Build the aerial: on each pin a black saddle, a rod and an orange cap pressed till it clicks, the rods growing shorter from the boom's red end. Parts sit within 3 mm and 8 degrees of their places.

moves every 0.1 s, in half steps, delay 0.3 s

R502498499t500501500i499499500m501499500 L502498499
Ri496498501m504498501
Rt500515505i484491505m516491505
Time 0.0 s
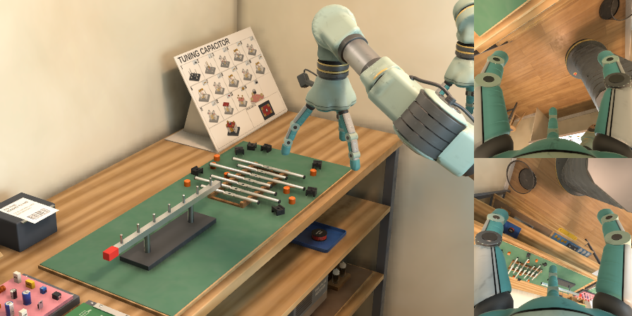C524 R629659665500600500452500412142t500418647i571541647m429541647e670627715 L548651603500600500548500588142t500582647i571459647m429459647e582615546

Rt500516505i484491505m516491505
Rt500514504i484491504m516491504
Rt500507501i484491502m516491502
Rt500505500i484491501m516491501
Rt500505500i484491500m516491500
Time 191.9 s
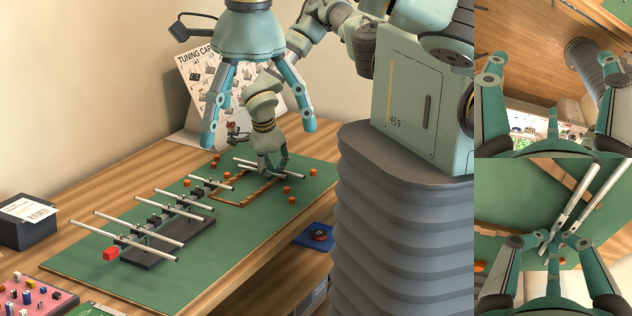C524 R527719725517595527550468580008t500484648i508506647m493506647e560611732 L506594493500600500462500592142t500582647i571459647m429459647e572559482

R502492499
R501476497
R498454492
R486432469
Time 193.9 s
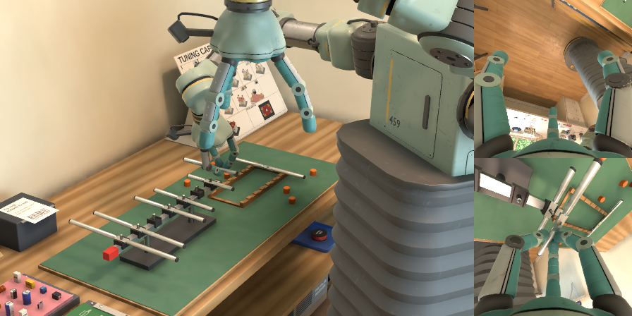C524 R493692670521592532551461577007t500483648i508505646m493505647e516619710 L506594493500600500462500592142t500582647i571459647m429459647e572559482

R498510492
R501506497500500500500
R502502499
hold
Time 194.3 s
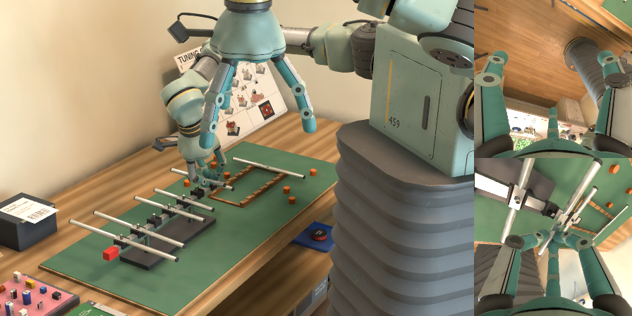C524 R488694661522592533552461576007t500483648i508505646m493505647e508622702 L506594493500600500462500592142t500582647i571459647m429459647e573559482

hold
hold
hold
hold
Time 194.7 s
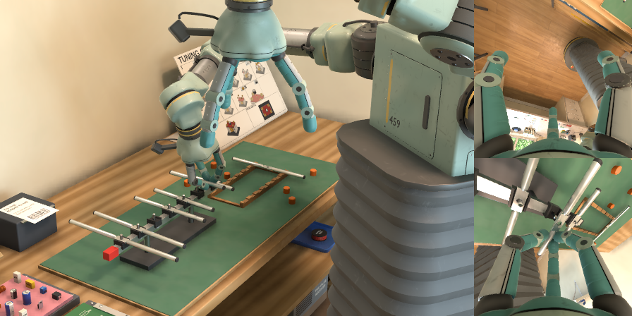C524 R487695661522592533552461576007t500483648i508505646m493505647e507622701 L506594493500600500462500592142t500582647i571459647m429459647e573559482

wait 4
R503500501
R504504502
R504508502
R504508502
R504510500
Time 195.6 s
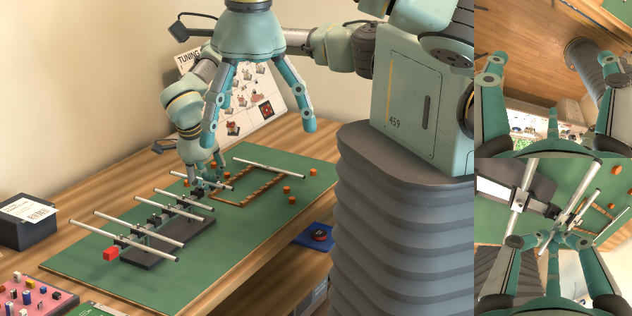C524 R487695661522592533551461576007t500483648i508505646m493505647e507622701 L506594493500600500462500592142t500582647i571459647m429459647e573559482

R503512498
R503512498
R502510499
R503508501
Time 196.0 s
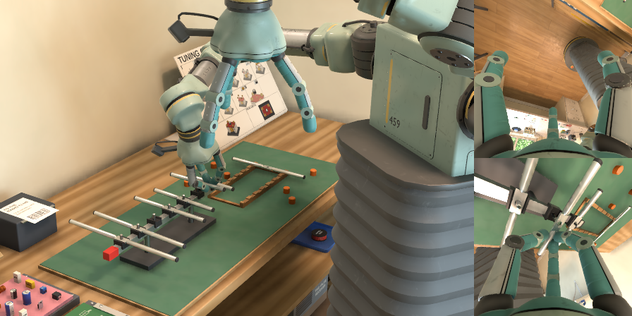C524 R487697661522592533552460576007t500483648i508505646m493505647e508623701 L506594493500600500462500592142t500582647i571459647m429459647e573559482

R503506501
hold
hold
R503498498
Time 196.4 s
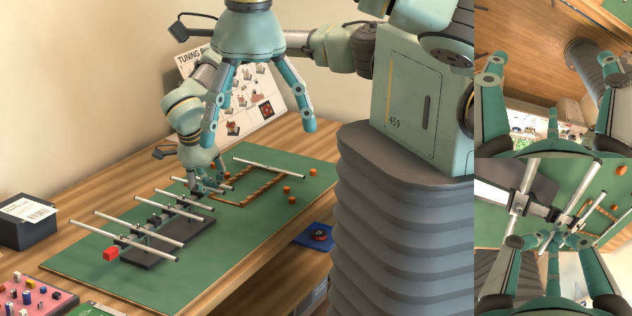C524 R487699661522592533551460576007t500483648i508505646m493505647e507624701 L506594493500600500462500592142t500582647i571459647m429459647e573559482

R503498498
hold
hold
R502502499
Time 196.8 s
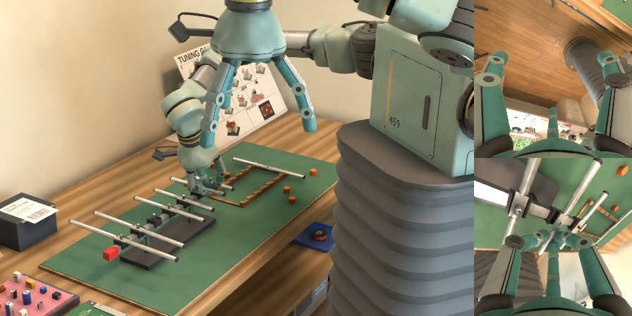C524 R487700661522592533552461576007t500483648i508505646m493505647e507624701 L506594493500600500462500592142t500582647i571459647m429459647e573559482

R502506499
R502510499
R503512498
R504510500
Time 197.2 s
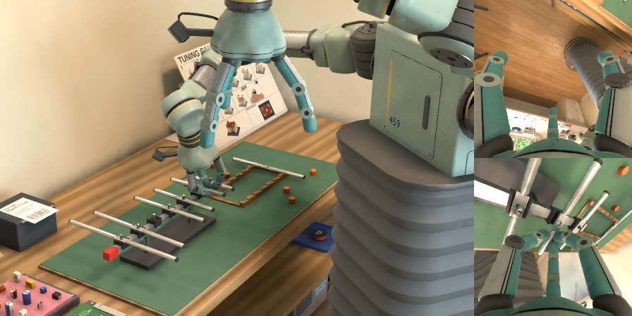C524 R487700661522592533552461576007t500483648i508505646m493505647e507624701 L506594493500600500462500592142t500582647i571459647m429459647e573559482

hold
R503502501
hold
R502498499
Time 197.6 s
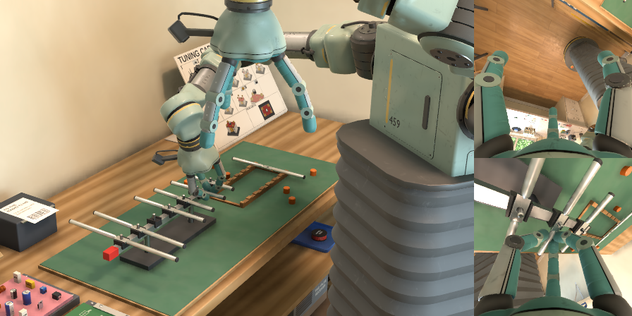C524 R488702661522592533551460576007t500483648i508505646m493505647e507625700 L506594493500600500462500592142t500582647i571459647m429459647e573559482

hold
hold
Rt500496499i503502500m497502500
hold
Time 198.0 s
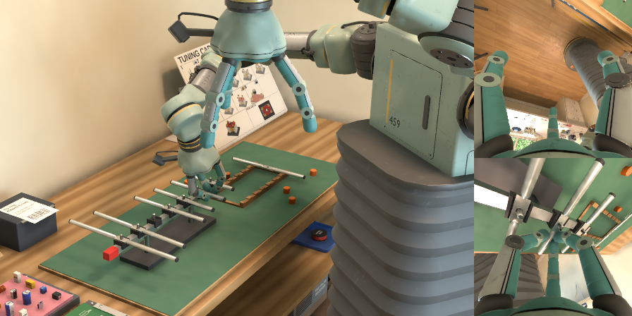C524 R488702661522592533552461576007t500483648i508505646m493505647e507626700 L506594493500600500462500592142t500582647i571459647m429459647e573559482

hold
Rt500496499i503501500m497502500
Rt500495500m498501500
Rt500494500
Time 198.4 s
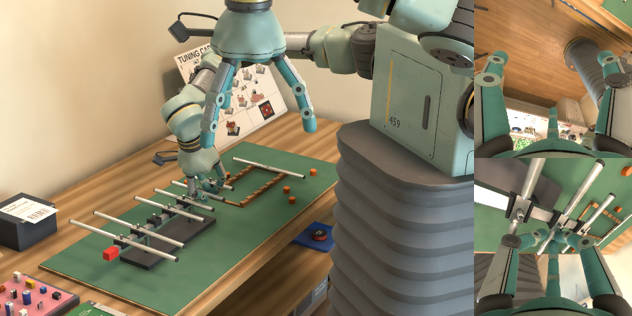C524 R487703661522592533552461576012t500480647i509506646m491506647e507626700 L506594493500600500462500592142t500582647i571459647m429459647e573559482

Rm499500500
hold
hold
hold
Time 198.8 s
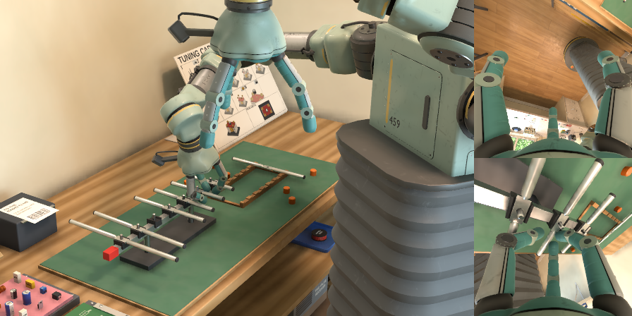C524 R487703661522592533552461576019t500474647i511507646m489507647e507626700 L506594493500600500462500592142t500582647i571459647m429459647e573559482

R503476501
R503452501
R503416501
R509394506
R527404537
R552432574498500501500
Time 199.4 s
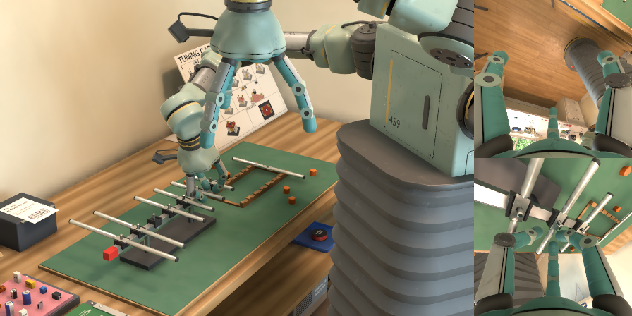C524 R487701661522592533552461576020t500473647i512507646m489507647e507625701 L506594493500600500462500592142t500582647i571459647m429459647e573559482

R573464608
R585484628498498501500
R588492636498498501500
R589496638497498502500
